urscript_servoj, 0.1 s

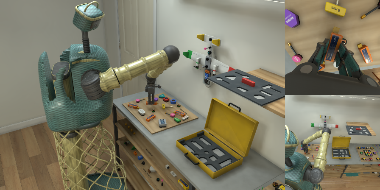R joints 108 -5 54 106 -81 -50 114, 528 224 94, 1 0 -100, -20 -98 0, 30. Torso joints 792. Base. Camera 81 -1703 1188, 17 87 -46, 98 -20 -2
servoj([1.8826, -0.0841, 0.9477, 1.8577, -1.4165, -0.8785, 1.9934])
rq_move(186)
set_torso([0.792])
set_base([0.000, 0.000, 0.0000])

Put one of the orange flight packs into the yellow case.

servoj([1.9074, -0.0016, 0.9275, 1.8928, -1.4030, -0.8740, 2.0206])
rq_move(208)
set_base([0.000, 0.000, -0.0003])
